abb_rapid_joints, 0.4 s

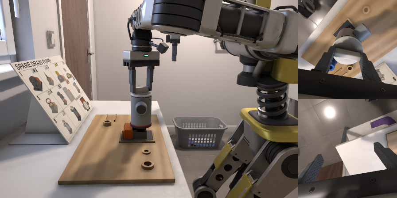R joints 10 104 7 125 -68 96 -144, 298 -358 1059, 0 0 -100, 0 100 0, 110. L joints 98 31 -92 105 97 -91 25, 411 85 987, 0 0 -100, 76 65 0, 53. Torso joints 399. Base. Camera 326 761 1130, 8 -96 -26, -100 -9 2
T_ROB_R: MoveAbsJ [10.4,103.9,7.4,125.2,-68.4,96.3,-144.0], vmax, fine, tool0;
T_ROB_R: g_MoveTo 110.0;
T_ROB_L: MoveAbsJ [98.2,30.7,-91.7,105.1,97.3,-90.5,25.0], vmax, fine, tool0;
T_ROB_L: g_MoveTo 52.9;
Set_torso [399.1];
Set_base [0.0,0.0,0.0];

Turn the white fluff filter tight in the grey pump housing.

T_ROB_R: MoveAbsJ [10.4,104.0,7.5,125.2,-68.2,96.4,-143.9], vmax, fine, tool0;
T_ROB_L: MoveAbsJ [96.5,30.8,-89.6,105.2,96.4,-92.1,-29.1], vmax, fine, tool0;
T_ROB_L: g_MoveTo 39.9;
